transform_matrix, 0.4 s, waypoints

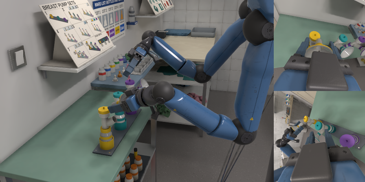R 603 -19 1072, 26 78 -57, 51 -61 -60, 36. L 558 237 1028, 86 -27 -42, -23 -96 13, 67. Base. Camera 190 1126 1485, 28 -88 -39, -95 -30 -2
right matrix: 0.819 0.510 0.262 0.603 0.132 -0.613 0.779 -0.019 0.558 -0.604 -0.569 1.072; gripper: 0.036
left matrix: 0.445 -0.233 0.865 0.558 0.018 -0.963 -0.268 0.237 0.895 0.135 -0.425 1.028; gripper: 0.067
base: 0.000 0.000 0.000

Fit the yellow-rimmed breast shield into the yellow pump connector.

right matrix: 0.720 0.608 0.335 0.559 0.258 -0.682 0.684 -0.107 0.644 -0.406 -0.648 1.056
left matrix: 0.570 -0.006 0.822 0.544 -0.002 -1.000 -0.006 0.241 0.822 0.002 -0.570 0.985; gripper: 0.062
